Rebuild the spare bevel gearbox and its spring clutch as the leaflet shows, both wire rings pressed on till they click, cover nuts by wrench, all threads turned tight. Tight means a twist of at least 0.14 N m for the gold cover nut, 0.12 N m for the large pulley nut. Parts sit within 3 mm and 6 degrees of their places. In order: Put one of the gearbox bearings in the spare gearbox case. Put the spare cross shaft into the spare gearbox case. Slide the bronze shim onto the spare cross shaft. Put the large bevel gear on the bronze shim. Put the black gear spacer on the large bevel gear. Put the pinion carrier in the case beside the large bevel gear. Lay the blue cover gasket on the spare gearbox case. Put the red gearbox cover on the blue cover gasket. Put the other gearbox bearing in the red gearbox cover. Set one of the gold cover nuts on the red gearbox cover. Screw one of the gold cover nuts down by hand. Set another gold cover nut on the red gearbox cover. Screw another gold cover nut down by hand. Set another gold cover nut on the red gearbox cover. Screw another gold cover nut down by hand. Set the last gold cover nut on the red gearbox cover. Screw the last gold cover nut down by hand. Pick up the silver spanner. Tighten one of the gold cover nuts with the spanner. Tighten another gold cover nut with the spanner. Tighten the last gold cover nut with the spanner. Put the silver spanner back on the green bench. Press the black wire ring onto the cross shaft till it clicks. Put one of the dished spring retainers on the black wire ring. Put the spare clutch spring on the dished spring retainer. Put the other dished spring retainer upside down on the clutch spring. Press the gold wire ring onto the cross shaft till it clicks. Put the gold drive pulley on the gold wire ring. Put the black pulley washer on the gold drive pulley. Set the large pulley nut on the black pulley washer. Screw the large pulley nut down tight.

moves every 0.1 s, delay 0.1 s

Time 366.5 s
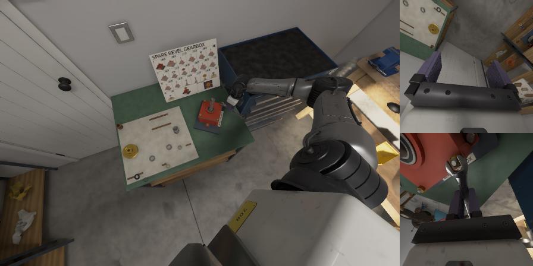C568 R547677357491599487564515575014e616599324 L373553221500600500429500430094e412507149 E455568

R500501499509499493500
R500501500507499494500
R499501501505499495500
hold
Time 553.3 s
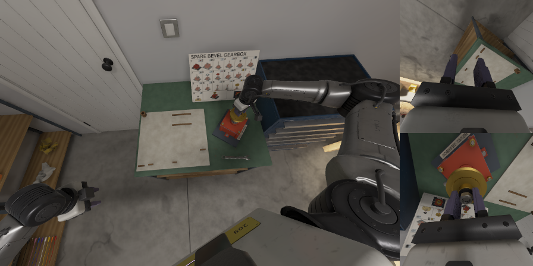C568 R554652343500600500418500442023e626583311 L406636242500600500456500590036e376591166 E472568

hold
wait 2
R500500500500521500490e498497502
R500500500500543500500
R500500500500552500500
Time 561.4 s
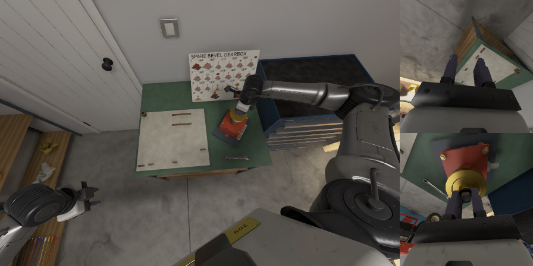C568 R554652343500600500562500578023e626586310 L406636242500600500456500590036e376591166 E472568

R500499500500553500500
R500499500500553500500
R500499500500553500500
R500499500500553500500
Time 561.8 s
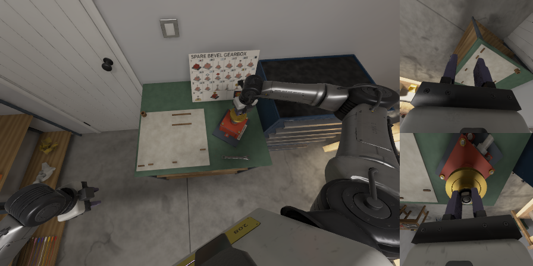C568 R554652343501600500599499513023e627587310 L406636242500600500456500590036e376591166 E472568

R500499500500549500510e500500500
R500499500500531500500
R500499500500512501500
hold
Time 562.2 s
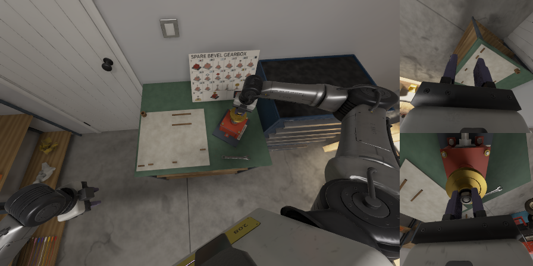C568 R554652343500600500591500458023e627588310 L406636242500600500456500590036e376591166 E472568

R500499500500500500500
hold
hold
R500501500
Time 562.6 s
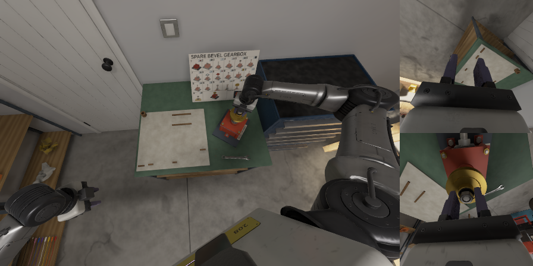C568 R554652343500600500591500457033e627587310 L406636242500600500456500590036e376591166 E472568

R500501500500496500500
R500501500500479500500
R500500500500460500500
R500500500500450500500
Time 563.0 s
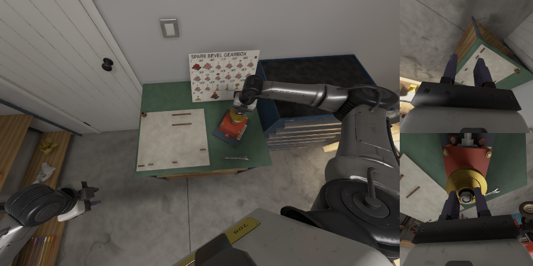C568 R554652343500600500599500485033e627587310 L406636242500600500456500590036e376591166 E472568

R500500500500447500500
R500500500500447500500
R500500500500447500500e501495501
R500500500500448500500
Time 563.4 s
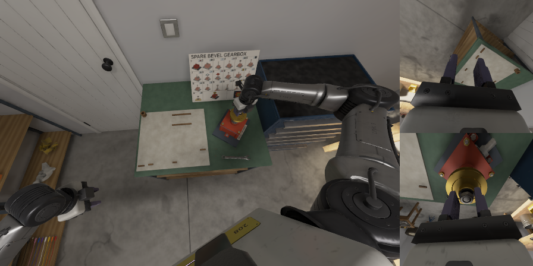C568 R554652342500600500582500558033e627586310 L406636242500600500456500590036e376591166 E472568

R500500501500448500500
R500500500500447500500
R500500500500447500500
R500500500500447500500
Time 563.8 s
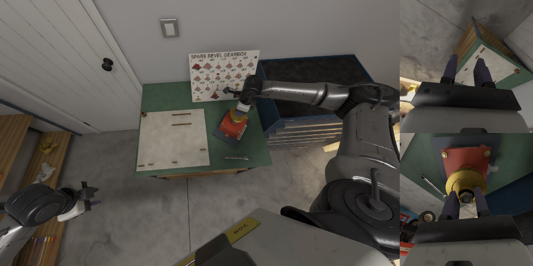C568 R554652343500600500519500598033e626586311 L406636242500600500456500590036e376591166 E472568

R500500500500448500500
R500500500500447500500e499495502
R500500500500447500500
R500499500500447500500
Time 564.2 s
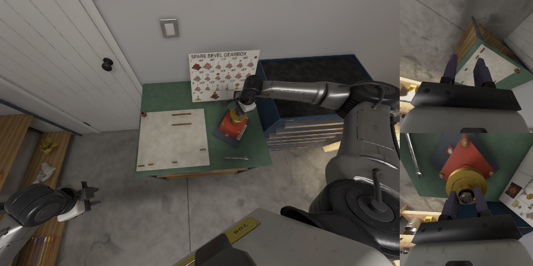C568 R554652343500600500446500584033e626584311 L406636242500600500456500590036e376591166 E472568

R500500499499448500500
R500500500499448500500
R500500500500447500500
R500500500500447500500
